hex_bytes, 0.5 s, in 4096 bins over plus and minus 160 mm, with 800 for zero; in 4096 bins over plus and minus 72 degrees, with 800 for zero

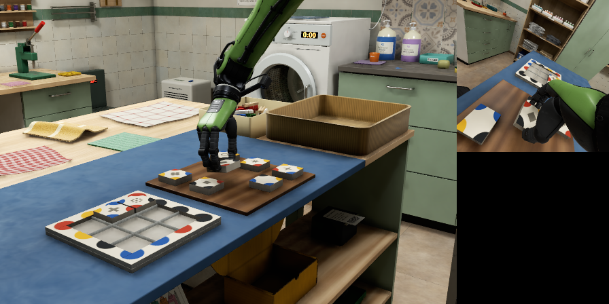R -11 350 1078, 11 99 -10, -58 -1 -81, 48, tips 15 16 124, 24 79 125, 7 79 125, -10 41 59. Base. Camera 411, 0 29 96, 100 0 0

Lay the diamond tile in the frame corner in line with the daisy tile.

954E6E8398248807F7A7B8057F28048008008008008008008008127E5800800800
